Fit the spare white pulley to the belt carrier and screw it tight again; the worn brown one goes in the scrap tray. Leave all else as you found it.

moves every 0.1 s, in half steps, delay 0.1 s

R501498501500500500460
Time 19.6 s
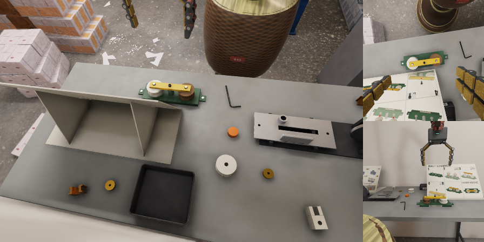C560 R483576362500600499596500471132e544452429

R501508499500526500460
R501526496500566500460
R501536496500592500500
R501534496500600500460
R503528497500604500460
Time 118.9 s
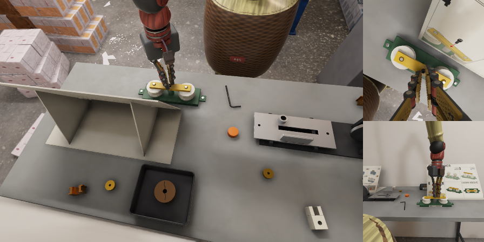C560 R482621359500600500407500463008e525469408

R506498500499514501500
R507498498499528501500
R507498498500534500500
R507498498500534500500
R507498498500522500500
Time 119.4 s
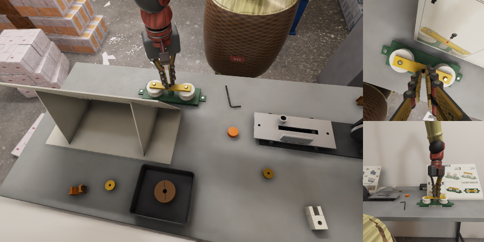C560 R482621359499600500402500481008e526469408

hold
hold
R503496500500500500500
hold
hold
hold
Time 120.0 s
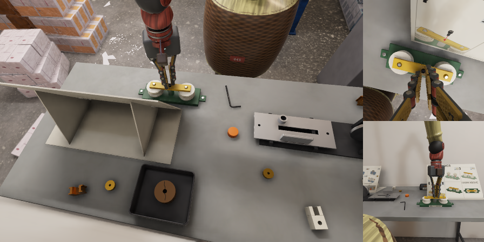C560 R482621359499600501401499487008e526469407

R501496501500500500500
hold
hold
hold
R501496501500500500512
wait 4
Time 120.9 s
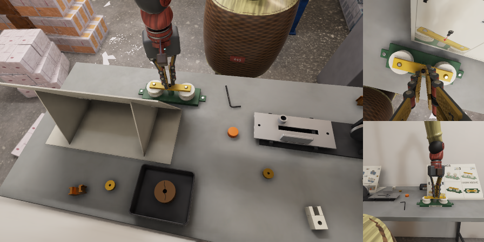C560 R482620359499600501401499487011e526469407

hold
hold
hold
R504490501497500500500
R506482500497500500540
R504470499499500499540
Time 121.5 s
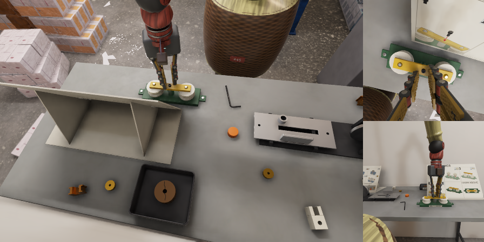C560 R482620359499600500401499487020e526468408

R503460500499496499540
R501444501500472500540
R503428503500444500540
R501422501500422500540
R501426501501412499540
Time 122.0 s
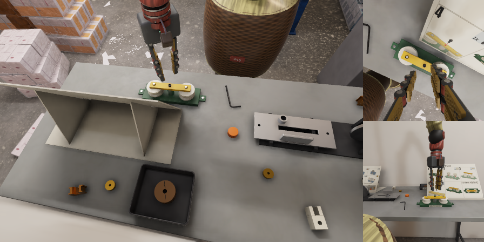C560 R483606358499600499408499461037e531463414

R500434500501424499540
R500446500501446499540
R501468501500472500500
R501488501
hold
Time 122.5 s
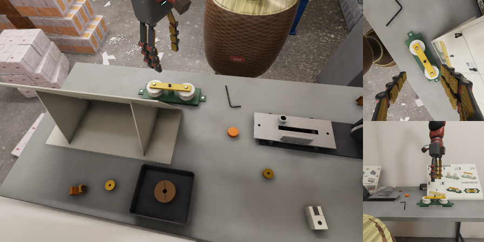C560 R483593358499600499439499421082e537457420

hold
hold
hold
hold
hold
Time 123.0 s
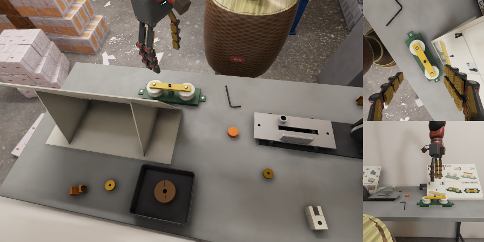C560 R483593358500600500439499421090e537457420

hold
hold
hold
hold
hold
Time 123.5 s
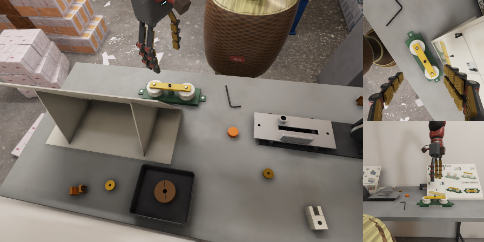C560 R483593358500600500438499421090e537457420

done
